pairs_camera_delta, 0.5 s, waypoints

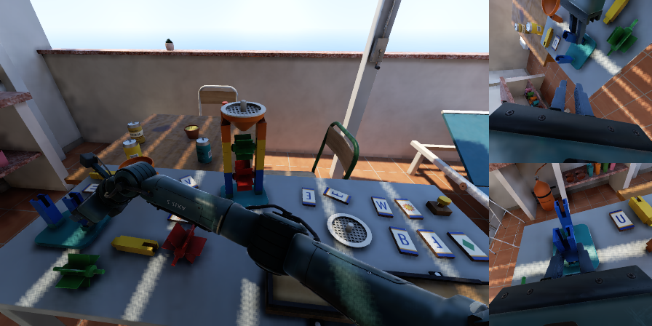R -393 117 493, -83 40 38, 11 -55 83, 25. L -444 77 283, -18 28 94, 20 95 -24, 17. Base. Head -12 34. Camera 443, 0 -83 -55

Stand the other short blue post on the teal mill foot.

R: position x=+0 y=+9 z=+7 grip=-25 | L: position x=+0 y=+0 z=+0 | base forward=+0 left=+0 turn_left=+0.0 | head pan=+0.1 tilt=+0.0
